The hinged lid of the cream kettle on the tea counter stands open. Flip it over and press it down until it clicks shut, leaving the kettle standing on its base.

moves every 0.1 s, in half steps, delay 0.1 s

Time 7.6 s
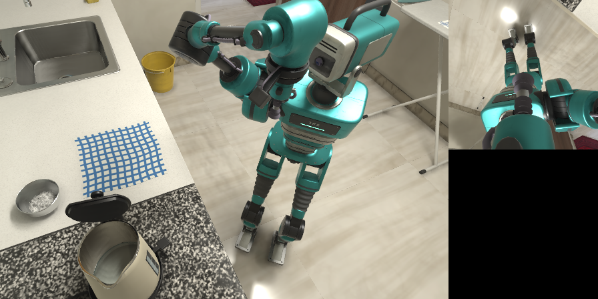C550 R532599354500600500406500535040e490587400

hold
R484504495500502500500
R459512488500508500500
R431522483500514500500e472518516
R410528479500516500500e466522522
R401528476498518501500e465524520
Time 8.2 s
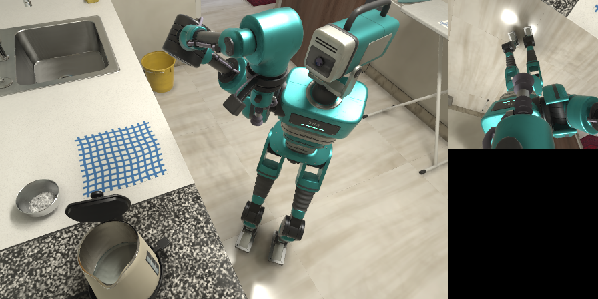C550 R523602352500600500408500540040e486590401

R398528475498520501500e469524515
R396526477498520501500e474524512
R396528477498518501500e478524506
R397528478498518501500
R399528477500518503500
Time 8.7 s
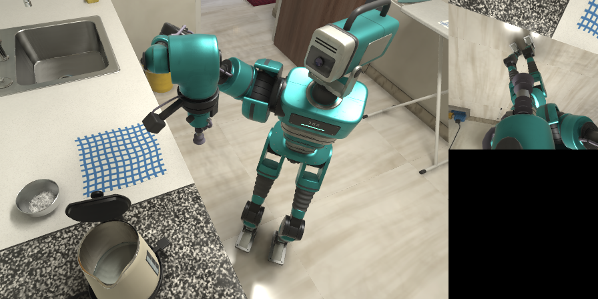C550 R495609345500600499417500556040e478597405

R398528475501520502500
R400528474498520501500
R400530471498518501500
R400532469498518501500
R421532466500516503500
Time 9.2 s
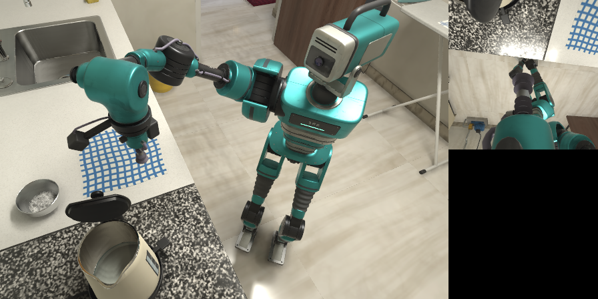C550 R464618337500600499430501571040e475603401

R449530468500512503500
R475520476
R492508489498502501500
R500502497498502501500
R502500499
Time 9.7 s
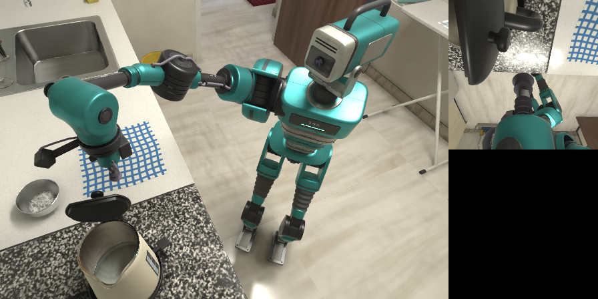C550 R454624332499600499435500576040e477606392

hold
hold
R502500489
R506500471498500501500
R511502457497500502500
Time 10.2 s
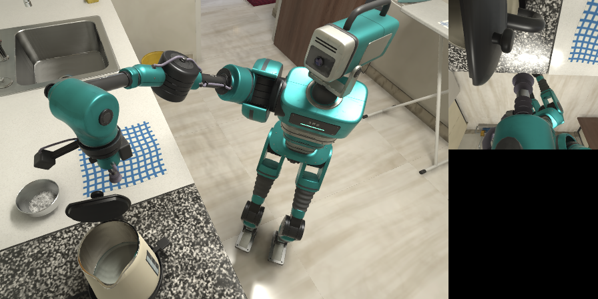C550 R454624330499600498436500577040e478606391

R513502456497500502500
R511504457497500502500
R510508456497500502500
R510512463497500502500
R508512474497500502500
